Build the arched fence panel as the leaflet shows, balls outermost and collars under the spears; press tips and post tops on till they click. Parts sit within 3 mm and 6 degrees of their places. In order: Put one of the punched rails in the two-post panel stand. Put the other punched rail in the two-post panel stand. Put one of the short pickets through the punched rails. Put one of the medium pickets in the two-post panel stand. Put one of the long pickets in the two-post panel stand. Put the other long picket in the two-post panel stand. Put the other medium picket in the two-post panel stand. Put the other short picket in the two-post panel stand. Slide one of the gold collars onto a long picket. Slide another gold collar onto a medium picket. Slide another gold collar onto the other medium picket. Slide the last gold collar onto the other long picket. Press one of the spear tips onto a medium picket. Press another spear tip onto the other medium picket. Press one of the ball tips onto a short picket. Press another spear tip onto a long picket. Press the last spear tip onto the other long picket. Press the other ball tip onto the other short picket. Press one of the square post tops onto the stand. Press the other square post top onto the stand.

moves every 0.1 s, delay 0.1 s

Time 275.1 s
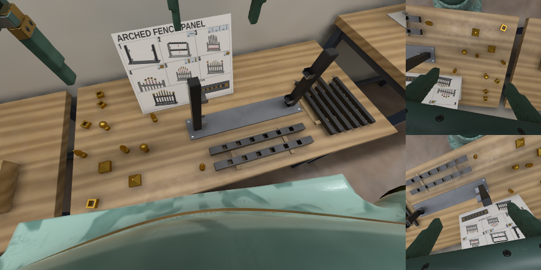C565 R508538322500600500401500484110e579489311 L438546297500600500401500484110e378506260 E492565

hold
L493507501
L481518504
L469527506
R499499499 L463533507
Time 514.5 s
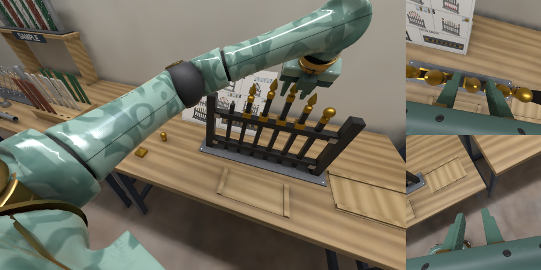C544 R641539231529586542583500444028e615536151 L568559362515587547594502467042e492536332 E535544

L494493486500500500505
L487488472
L475489467
L463495473
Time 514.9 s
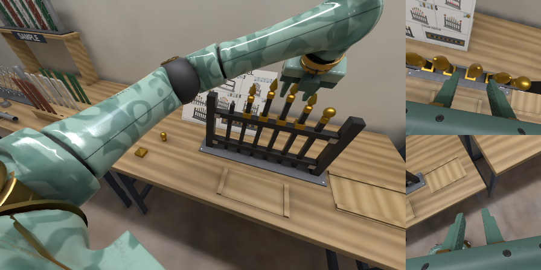C544 R641539231529586542583500444028e615536151 L564556355515587547594502467047e490535334 E535544

L454506487
L449515501
L447521508
L447523510
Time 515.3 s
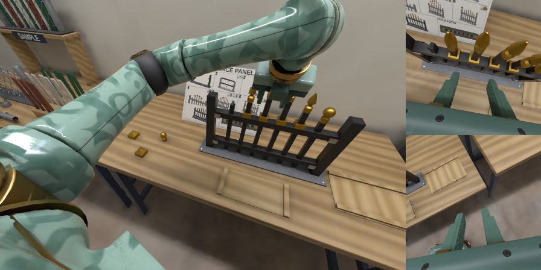C544 R641539231528586542583500444028e615536151 L545559351516587547594501466047e474534341 E535544

L448524511e449523507
L450525512
L451527513500499500500
L451527514
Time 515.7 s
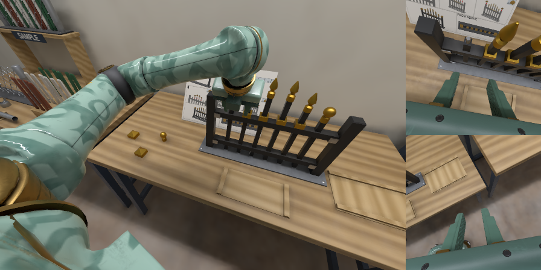C544 R641539230529586542583500444028e615536151 L524569355516587547594501466047e451543343 E535544

L452528515
L454528518
L455529519
L456529520
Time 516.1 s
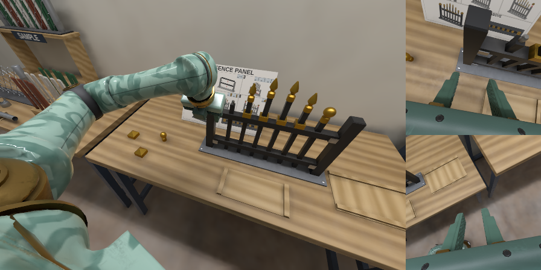C544 R641539230529586542583500444028e615536151 L504581361515587547594501467047e429552339 E535544

L457530521
L458530523
L459530524
L459530524
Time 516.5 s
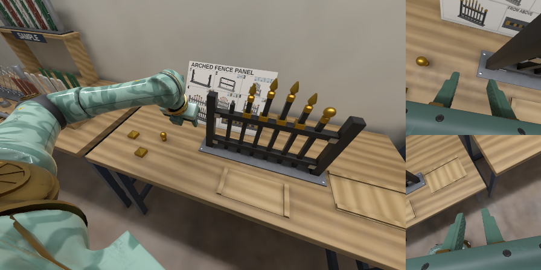C544 R641539230529586542583500444028e615536151 L486594370515587547594501467047e410553329 E535544

L460530525
L461531526
L462531526
L463530526
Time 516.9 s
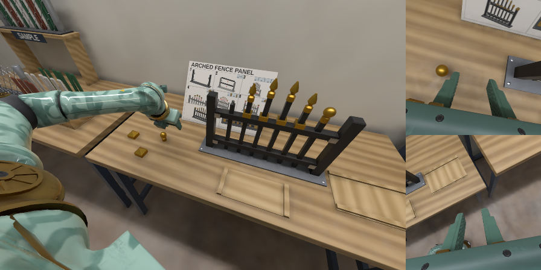C544 R641539230529586542583500444028e615536151 L469608381515587547594502467047e399549322 E535544

L467527523501500499500
L473523519
L484513511
hold
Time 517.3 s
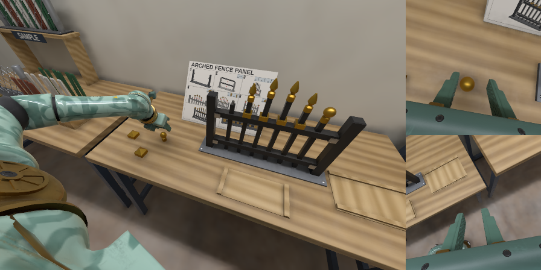C544 R641539230529586542583500444028e615536151 L456618390516587547594501466047e396548319 E535544

hold
hold
hold
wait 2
L501500499
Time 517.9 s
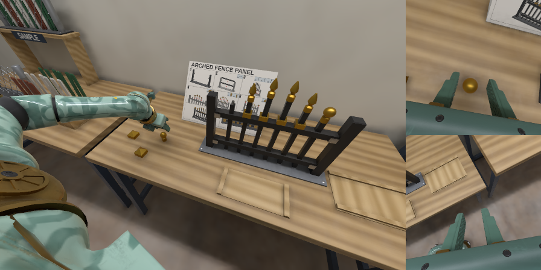C544 R641539230529586542583500444028e615536151 L456619390516587547594501467047e396548319 E535544

hold
hold
hold
L499512499
L498525499
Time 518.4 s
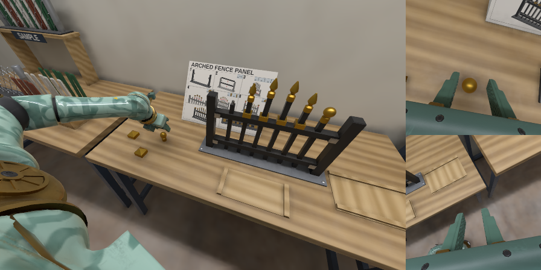C544 R641539230529586542583500444028e615536151 L456619390516587547594501467047e396548319 E535544

L499530499
L499526499
L499515499
L500505499
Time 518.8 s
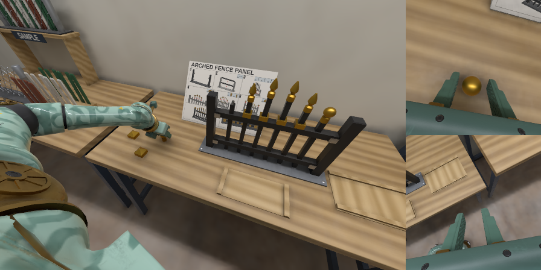C544 R641539230529586542583500444028e615536151 L456630390516587547594501466047e398553320 E535544

L500500500
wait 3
L499499500
hold
hold
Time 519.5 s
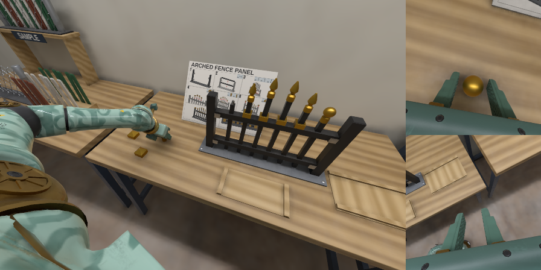C544 R641539230529586542583500444028e615536151 L456631390516587547594501466047e398553320 E535544

hold
L499499500500500500460
L500499500500500500460
L500500500500500500464
L500500500
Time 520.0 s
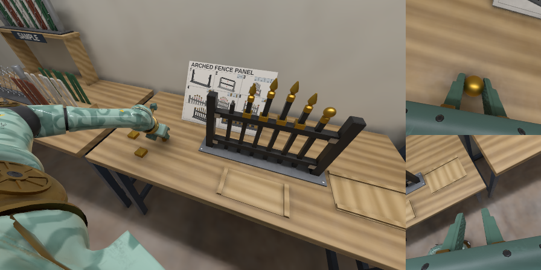C544 R641539230529586542583500444028e615536151 L456631390516587547594501466029e398553320 E535544

L499492500
L499478500
L500467500
L500464499
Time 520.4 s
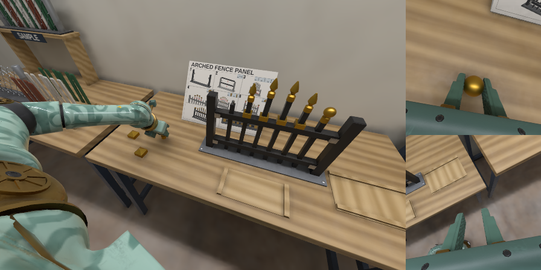C544 R641539230529586542583500444028e615536151 L455625390516587547594501467029e397551319 E535544

L500472499
hold
L500497500
hold
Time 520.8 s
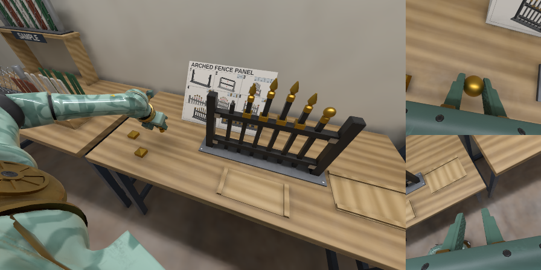C544 R641539230529586542583500444028e615536151 L456616390516587547594501467029e395546318 E535544

L500499500
L504495497
L511487490
L520478483
L527471478
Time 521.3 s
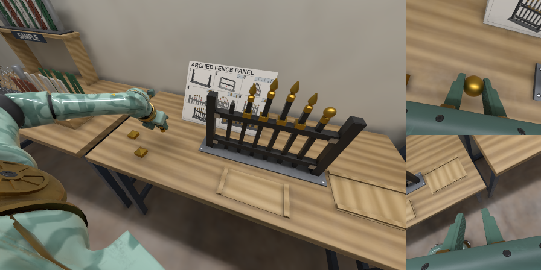C544 R641539230529586542583500444028e615536151 L458614388516587547594501467029e395546318 E535544

L531467476
L533466476499501500500
L535466477
L536466479
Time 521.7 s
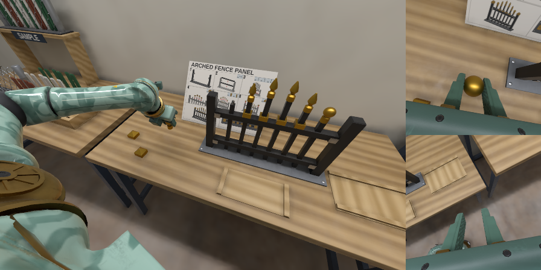C544 R641539230529586542583500444028e615536151 L470601379516587547594501466029e397546320 E535544

L537467481
L539467483e534509523
L541468486
L542468489
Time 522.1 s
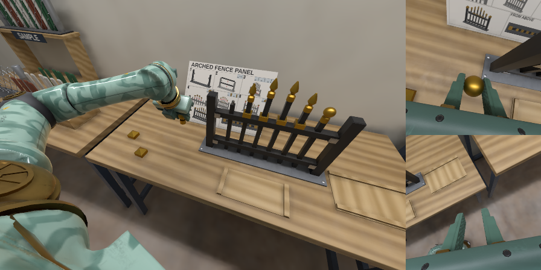C544 R641539230529586542583500444028e615536151 L486587371516587547594501466029e408551328 E535544

L544471492
L545472494
L546474497
L547475499
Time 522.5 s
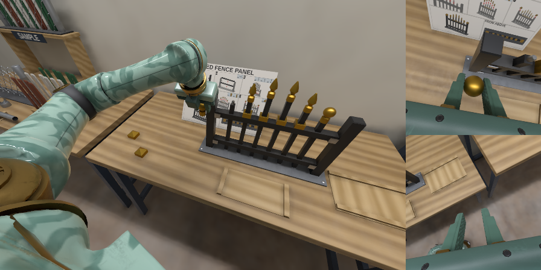C544 R641539230529586542583500444028e615536151 L504575368516587547594501466029e428551338 E535544

L543478499
L536482500
L524488500
L511494500
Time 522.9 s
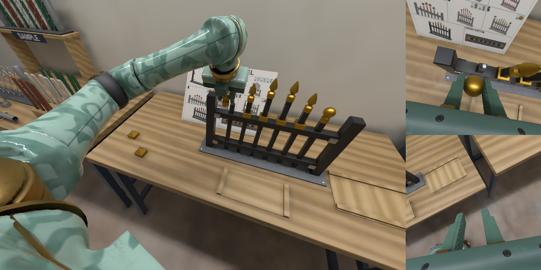C544 R641539230529586542583500444028e615536151 L522566368515587547594501466029e447545343 E535544

L502499500
hold
hold
hold
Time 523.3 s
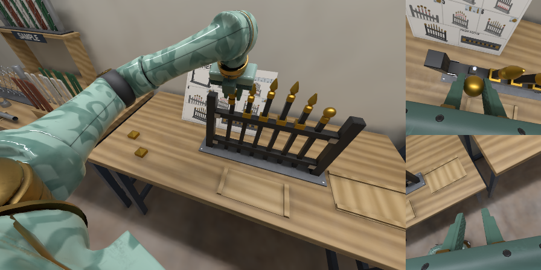C544 R641539230529586542583500444028e615536151 L525565368516587547594501466029e450545343 E535544

L504500510500497500500
L507501520500495500500
L507502519500495500500
L505503513501496500500
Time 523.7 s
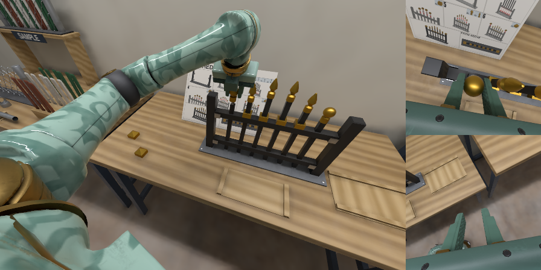C544 R641539230529586542583500444028e615536151 L527565374514587547596501471029e453545343 E535544

L502502506
L500503501
L499506500
L500508500
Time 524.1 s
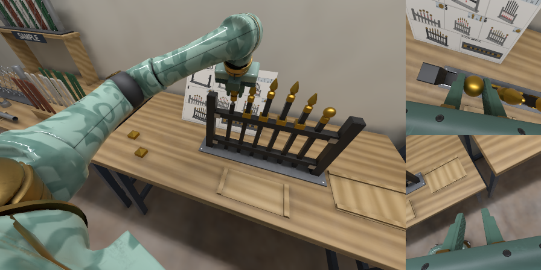C544 R641539230529586542583500444028e615536151 L528567376512587548596501473029e455546343 E535544

L500505500
hold
hold
L500504499
L500508499
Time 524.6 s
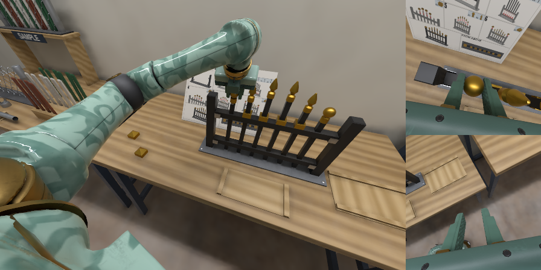C544 R641539230529586542583500444028e615536151 L528568376512587549596501473029e455547343 E535544

L499512500
L499513500
L500512500
hold
